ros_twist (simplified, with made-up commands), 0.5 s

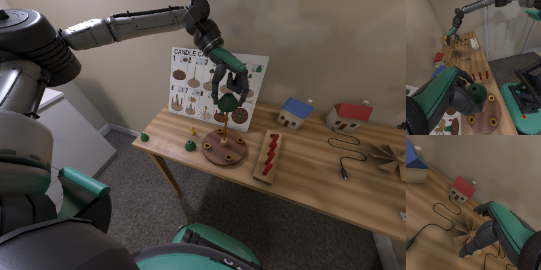R 583 -419 132, 0 -1 -100, 100 0 0, 96, tips 15 -12 123, 21 106 124, 4 107 125, -13 107 122, -28 104 102. L 464 101 232, -41 -7 -91, -17 99 0, 36, tips 16 -11 125, 15 -78 126, 6 -45 62, -10 -42 56, -22 -41 51. Base. Head 23 42. Camera 139 32 472, 58 29 -76, 38 -92 -6

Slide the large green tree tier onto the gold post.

right_twist: {linear: {x: 0.000, y: 0.000, z: 0.000}, angular: {x: 0.00, y: 0.00, z: 0.00}}
right_gripper: {position: 0.096}
right_thumb: {thumb_x: 0.000, thumb_y: 0.000, thumb_z: 0.000}
right_index: {index_x: 0.000, index_y: 0.000, index_z: 0.000}
right_middle: {middle_x: 0.000, middle_y: 0.000, middle_z: 0.000}
right_ring: {ring_x: 0.000, ring_y: 0.000, ring_z: 0.000}
right_little: {little_x: 0.000, little_y: 0.000, little_z: 0.000}
left_twist: {linear: {x: 0.001, y: -0.002, z: -0.035}, angular: {x: 0.02, y: -0.01, z: 0.00}}
left_gripper: {position: 0.021}
left_thumb: {thumb_x: 0.000, thumb_y: 0.000, thumb_z: 0.000}
left_index: {index_x: 0.000, index_y: 0.000, index_z: 0.000}
left_middle: {middle_x: 0.000, middle_y: 0.000, middle_z: 0.000}
left_ring: {ring_x: 0.000, ring_y: 0.000, ring_z: 0.000}
left_little: {little_x: 0.000, little_y: 0.000, little_z: 0.000}
cmd_vel: {linear: {x: 0.000, y: 0.000}, angular: {z: 0.000}}
head: {pan: 0.00, tilt: 0.00}
